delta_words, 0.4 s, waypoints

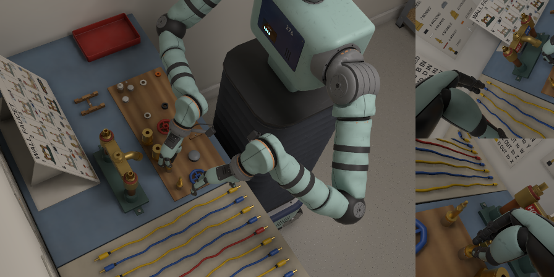R 18 1405 750, 0 100 0, -63 0 -77, 2, tips 13 31 104, 21 45 105, 5 48 106. L 129 1213 582, 0 100 0, 98 0 17, 81, tips 13 10 103, 18 -89 104, 3 -90 105. Base. Camera 1458, 8 86 51, 100 -9 0

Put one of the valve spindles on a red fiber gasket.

R left 1 up 21 close 2t501511496i498495498m500494497 L right 0 tipaway 0 B500500500
